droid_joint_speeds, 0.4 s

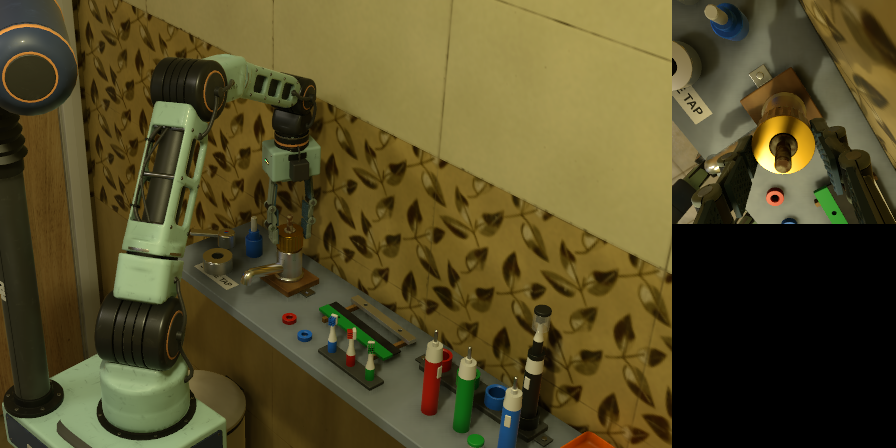R joints -31 32 -13 86 8 63 129, 533 202 119, 0 0 -100, 92 -40 -1, 52. Torso joints 286. Base. Camera -740 -1078 1181, 64 58 -50, 69 -73 3

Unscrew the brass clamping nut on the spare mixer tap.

[0.23, -0.01, 0.34, -0.01, -0.22, -0.01, -1.50, 0.73, 0.000, 0.000, 0.000, 0.000]
